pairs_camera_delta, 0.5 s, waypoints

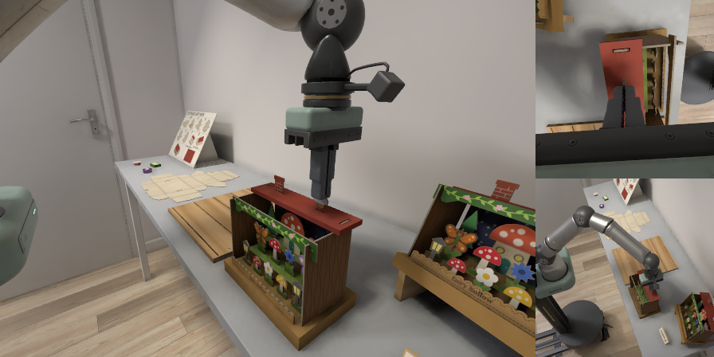R 81 17 374, 1 95 30, -80 19 -57, 2. Base. Camera 315, -1 -95 -30

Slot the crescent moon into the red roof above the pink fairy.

position x=+0 y=+6 z=+2 rotation rx=+0.0 ry=-0.2 rz=-0.1 grip=-2 | base forward=+0 left=+0 turn_left=+0.0
